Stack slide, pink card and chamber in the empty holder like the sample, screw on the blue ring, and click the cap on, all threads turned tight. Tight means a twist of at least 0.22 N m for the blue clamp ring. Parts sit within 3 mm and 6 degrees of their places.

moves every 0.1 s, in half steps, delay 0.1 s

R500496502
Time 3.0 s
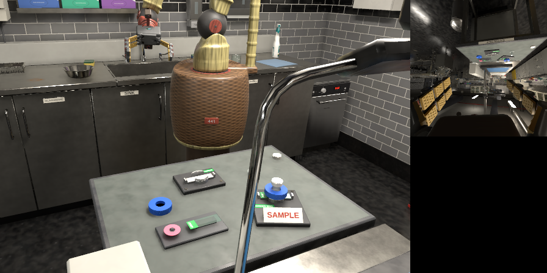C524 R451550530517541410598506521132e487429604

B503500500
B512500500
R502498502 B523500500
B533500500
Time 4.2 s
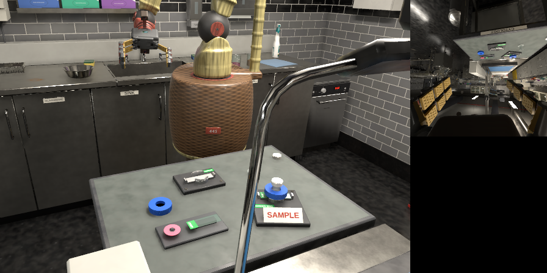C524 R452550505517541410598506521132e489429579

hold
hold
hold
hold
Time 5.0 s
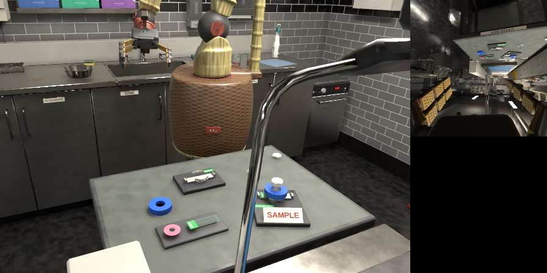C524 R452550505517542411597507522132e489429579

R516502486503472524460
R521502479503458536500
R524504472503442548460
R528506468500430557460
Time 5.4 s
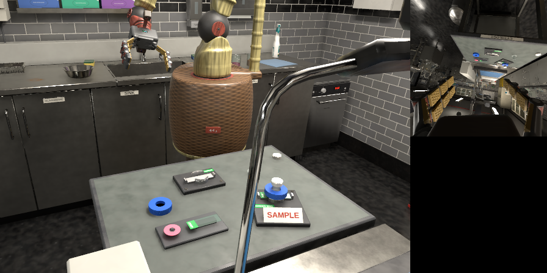C524 R456551500531549418584527548111e488429577

R528506466497422563460
R525506464493418564460
R521506463491418562460
R519506461488418560464
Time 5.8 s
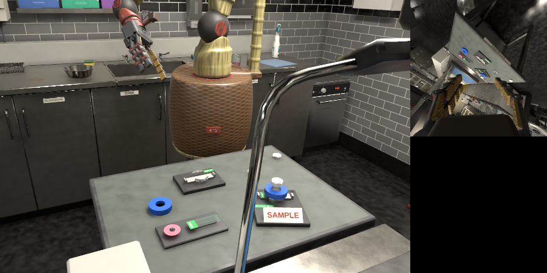C524 R461553492547563439527555579074e487429571

R516506457484418559500
R514504454481416555500
R513506450481416551500
R510504444481416551500
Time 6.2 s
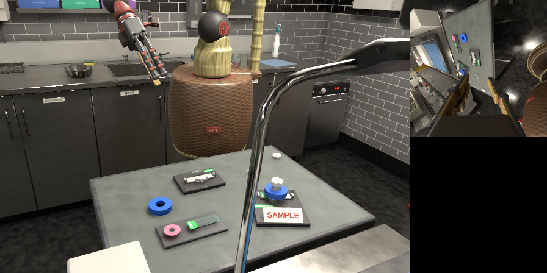C524 R464555482550577460458562567048e486431564

R512504440479416549500
R513502434478414547500
R516504429478414544500
R517504423476414542500
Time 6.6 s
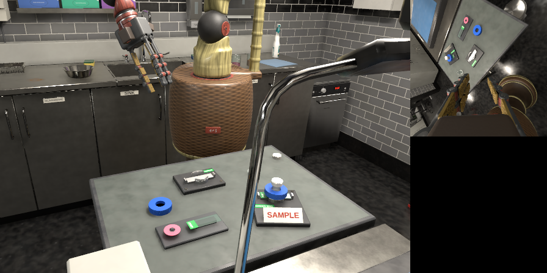C524 R466557468542588477413546518048e486433555

R521506418476414542500
R527504415475414540500
R534502408475414540500
R541502405475414538500
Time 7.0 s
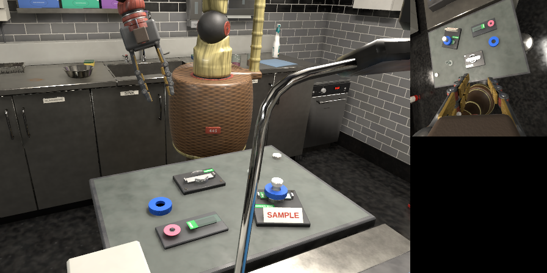C524 R471559451528594483412519457048e489436544

R549504402477414538500
R553504402477416538500
R561502403477418536500
R566500406478422533500
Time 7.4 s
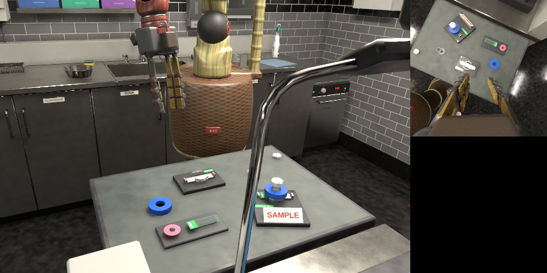C524 R482560430514597481451490413048e494440534

R572502409478426531500
R575502413480428529500
R579502418480430529500
R580500422482434529500
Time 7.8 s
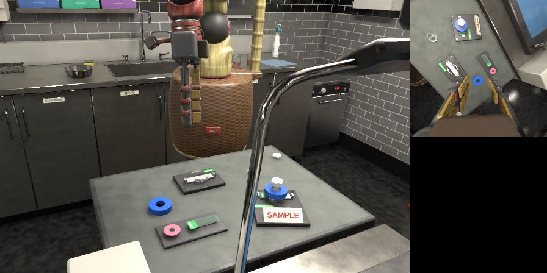C524 R497561412505596473504473404048e501444525

R574500435483444525500
R561498449484456518500
R542498468490470512500
R526498482493482507500
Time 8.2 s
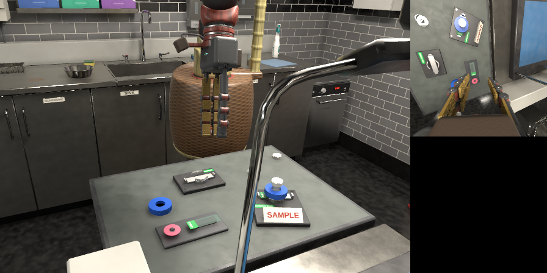C524 R511562401501594465539468414048e507448520

R509498493496492503500
R502498500
hold
hold
hold
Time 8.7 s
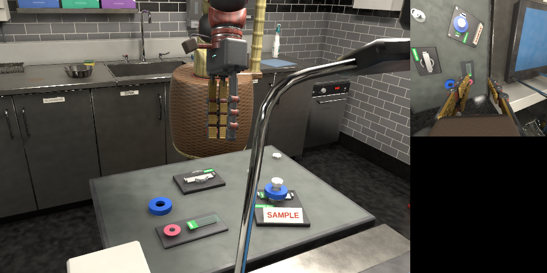C524 R512562400501593464543467416048e508448520

hold
R497494505
R495492505
hold
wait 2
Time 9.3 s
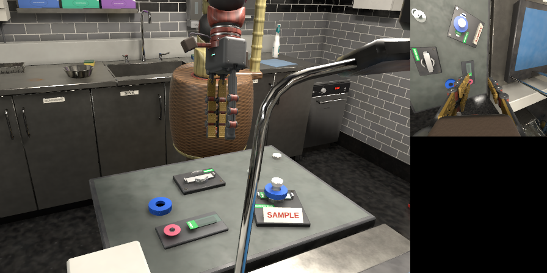C524 R512562400501593464543467416048e508448520

hold
R498504502
R499514504e501528492
R499532504e501546492
R499546504e501558492
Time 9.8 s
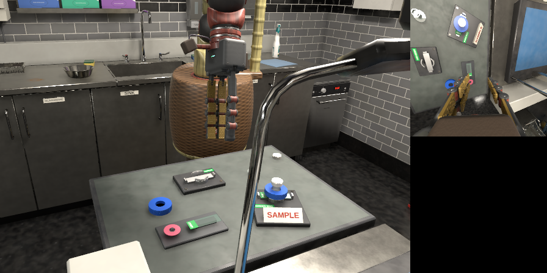C524 R512564400501593464543467416048e508452520

R498554502e500560488
R498556502e500560488
R498552502e500558488
R498542502e501554490
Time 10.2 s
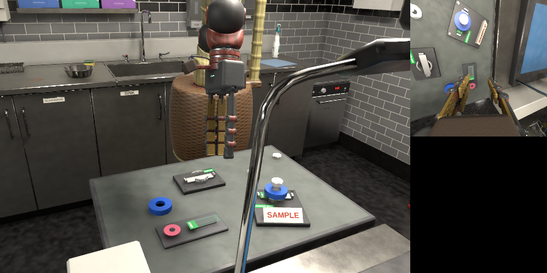C524 R512576400501593464543467416048e508462520

R498540502e501552490
R498538502e501550490
R498538502e501550490
R498540502e501550492
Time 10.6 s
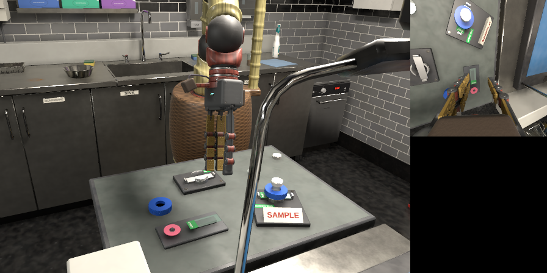C524 R512584400501593464543467416048e508471520

R499538504e501550492
R498528502e501546494
R498512502e501530494
hold
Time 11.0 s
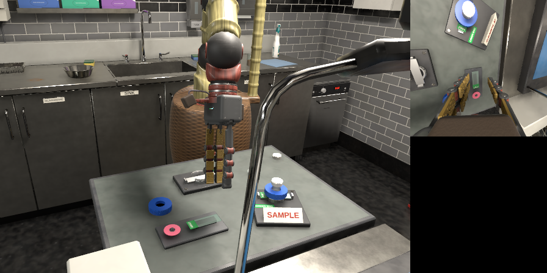C524 R512592400501593464543467416048e508478520

hold
hold
hold
hold
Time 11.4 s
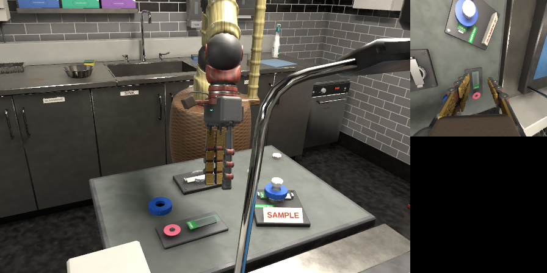C524 R512592400501593464543467416048e508478520

R498502500502500500500
R500508500508498501500
R499518496516498502500
R501526490522498501500
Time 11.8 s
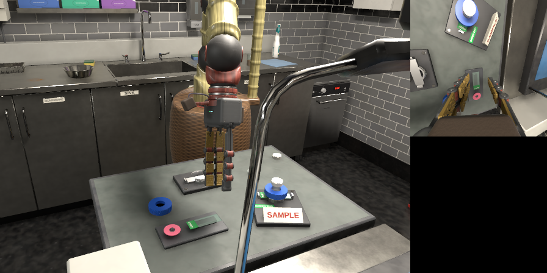C524 R512593400501595467543470415048e508480517

R500536486528500500500
R500540486533500501500
R501538490531498502500
R501534492526498500500
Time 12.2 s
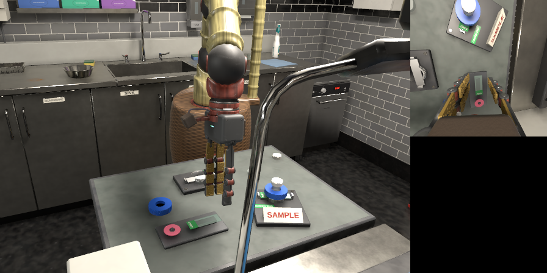C524 R512601397500599487544489411048e509491502

R499522496518498499500
R498512498512500500500
hold
hold
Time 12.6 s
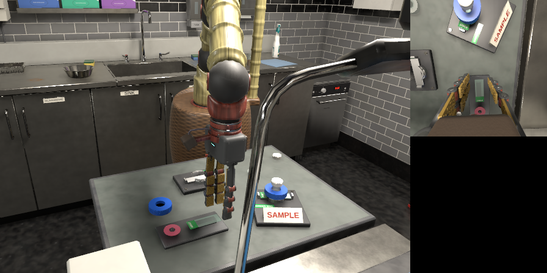C524 R512606395500600500545500411048e509498496

hold
hold
hold
hold
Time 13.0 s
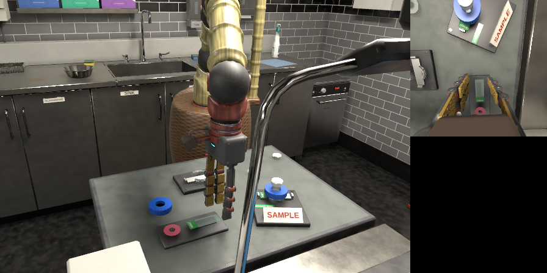C524 R513606396500600500545500411048e509498496

hold
R500496502
hold
R500498500
hold
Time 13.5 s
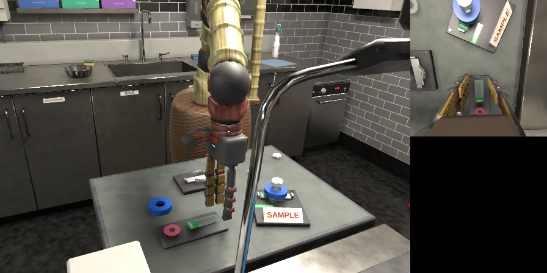C524 R513606395500600500545500411048e509498495

hold
hold
R499504504
R499514504
R501520504
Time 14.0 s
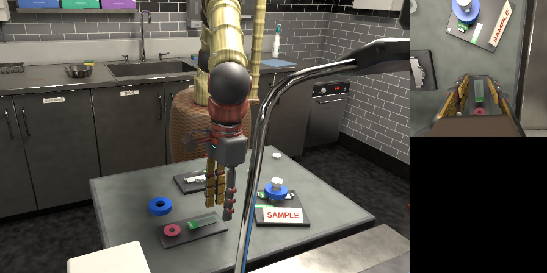C524 R513607395500600500545500411048e509499495

R500518502
R500510502
hold
hold
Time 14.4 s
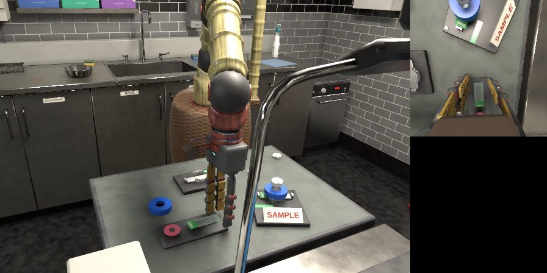C524 R513611395500600500545500411048e509500494

hold
hold
R498498502500500500472
hold
hold
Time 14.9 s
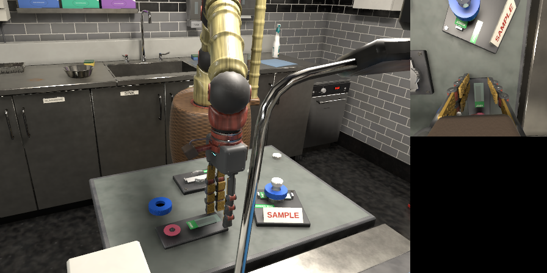C524 R513611395500600500545500411048e509500494

hold
hold
hold
hold
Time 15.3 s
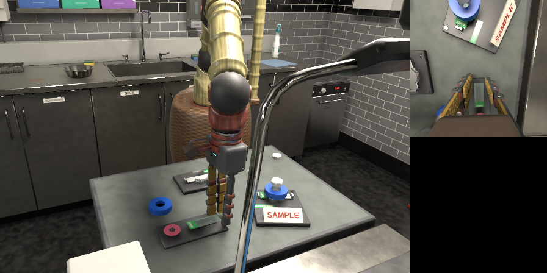C524 R513611395500600500545500411026e509500494

hold
hold
hold
R498494502
R499484504
